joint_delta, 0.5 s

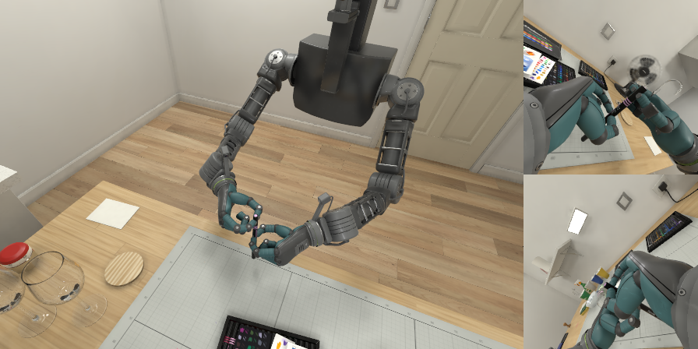R joints 51 6 -31 67 84 -36 40, 717 68 185, -4 100 -4, 100 4 -3, 0, tips 18 36 105, 19 55 107, 6 44 68, -10 40 60. L joints 38 12 -18 79 63 -40 43, 723 51 119, 17 -96 -22, -98 -17 -2, 1, tips 17 -32 107, 20 -53 108, 6 -45 64, -10 -43 57. Torso joints 158. Base. Camera 1024 237 653, -65 -36 -67, -51 86 3

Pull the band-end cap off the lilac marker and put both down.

R505501499503495498511500t503524485i506476481m500500496r500501497 L499500500499502501497499t501486491i503519485m500500500r500500499 B500500500
